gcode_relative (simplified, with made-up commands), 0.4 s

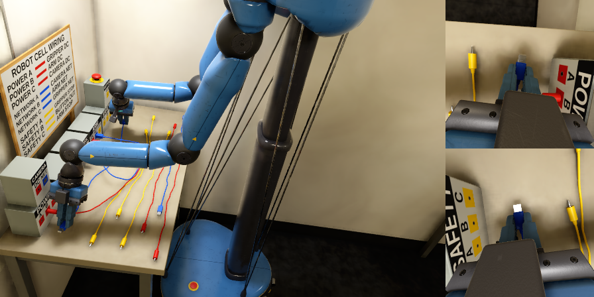R 501 -240 875, 4 -40 -92, -100 -9 0, 15. L 511 354 871, 5 40 -92, 99 -13 0, 15. Base. Camera 123 1029 1711, -5 -81 -58, -99 -4 15

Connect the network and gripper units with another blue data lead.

T1 G91 G1 X-0.9 Y36.4 Z22.7 A0.1 B-0.1 C15.3 S0.2
T2 G91 G1 X-6.3 Y-24.1 Z21.9 A0.0 B-0.1 C-14.9 S0.3
